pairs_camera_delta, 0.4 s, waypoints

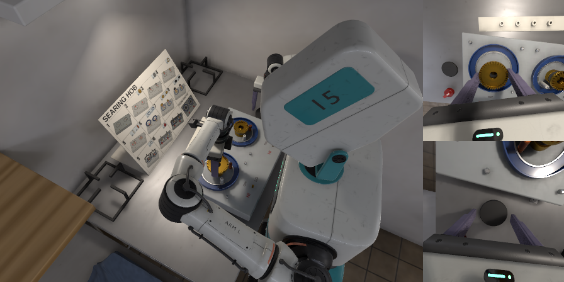R 240 -136 1321, 1 58 81, -93 -31 22, 97. L 22 81 1074, 0 58 81, 23 -79 57, 78. Base. Camera 1032, -1 -58 -81

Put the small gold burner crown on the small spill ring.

R: position x=+0 y=+10 z=+16 | L: position x=-1 y=+7 z=+11 grip=-10 | base forward=+0 left=+0 turn_left=+0.0
